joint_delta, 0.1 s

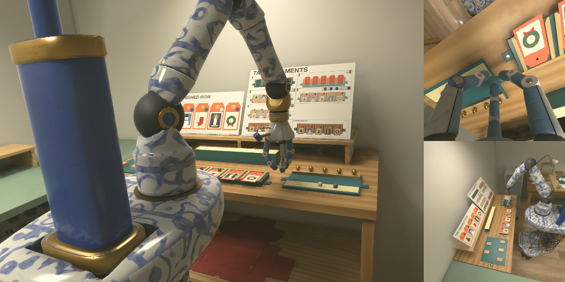R joints 30 32 9 116 -8 33 -46, 439 -162 910, 0 0 -100, 86 50 0, 21, tips 0 -19 147, 16 9 146, -16 9 147. Torso joints 585. Base. Camera -490 -428 1248, 85 47 -24, 46 -88 -9

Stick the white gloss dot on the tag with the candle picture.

R553526494454493520444501t500501500i500501500m500501501 B500500500
